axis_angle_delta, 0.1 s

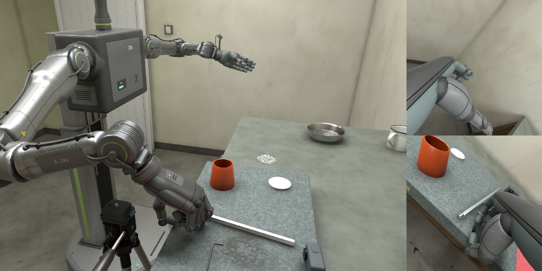R 599 -600 965, 0 0 -100, 97 24 0, 13, tips 20 34 127, 21 78 128, 7 52 88, -12 48 79, -25 46 71. L 580 528 1142, 90 -28 -33, -24 -96 16, 114, tips 18 13 147, 25 -124 148, 5 -124 149, -15 -125 145, -33 -123 122. Camera 782 -1088 1421, -25 88 -40, 96 27 0

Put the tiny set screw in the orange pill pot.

right position: -0.1 0.0 -0.4; rotation: -0.19 0.96 0.21 0.3; gripper: 0.7; thumb: 0.0 0.4 0.0; index: 0.0 -0.4 0.1; middle: 0.0 0.0 0.0; ring: 0.0 0.0 0.0; little: 0.0 0.0 0.0
left position: 0.0 0.0 0.0; rotation: 0.49 -0.69 0.53 0.1
